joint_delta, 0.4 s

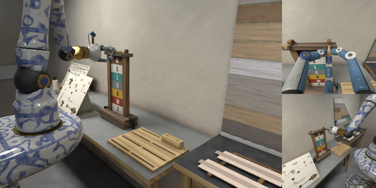R joints -20 8 23 142 48 -70 96, 517 171 415, 100 -4 -2, -5 -86 -51, 11, tips 0 -14 146, 12 7 146, -11 6 146. Torso joints 591. Base. Camera -153 -739 497, 67 69 -27, 72 -70 2

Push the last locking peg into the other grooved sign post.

R507509493497467491508489t500510495i486492492m514492491 B500500500
